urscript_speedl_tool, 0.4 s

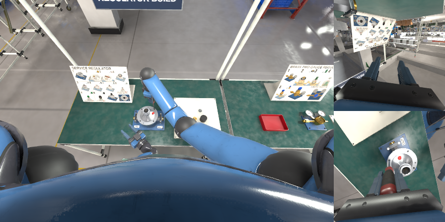R -96 707 443, 0 100 0, -29 0 -96, 30. L -251 767 259, -75 -3 66, -64 -22 -74, 49. Base. Camera 942, 0 89 45, 100 0 0

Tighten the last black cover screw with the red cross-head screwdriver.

speedl(in_tool([0.002, -0.006, -0.002, -0.01, 0.01, 1.94]), a=5) # right
rq_move(253) # right
speedl(in_tool([0.000, 0.000, 0.000, 0.00, 0.00, 0.00]), a=5) # left
rq_move(123) # left
set_base([0.000, 0.000, 0.000])
